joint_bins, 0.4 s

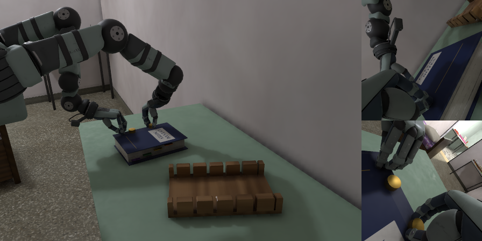R joints 107 -6 -12 63 -63 -30 -57, 529 -66 58, -1 0 -100, -16 99 0, 14, tips 13 25 104, 20 49 105, 5 54 105, -8 36 47. L joints 114 -12 41 125 38 66 5, 412 -52 54, 34 -19 -92, -79 47 -39, 0, tips 11 -41 102, 17 -44 106, 4 -42 103, -10 -42 102. Torso joints 673. Base. Camera 30 -984 488, 53 76 -37, 81 -58 -4

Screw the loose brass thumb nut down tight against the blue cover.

128 128 128 128 128 128 128 47 120 103 139 129 139 132 128 143 134 128 128 128 128 128 128 128 128 128 128 17 127 144 132 129 114 131 128 118 130 128 123 128 128 128 128 128
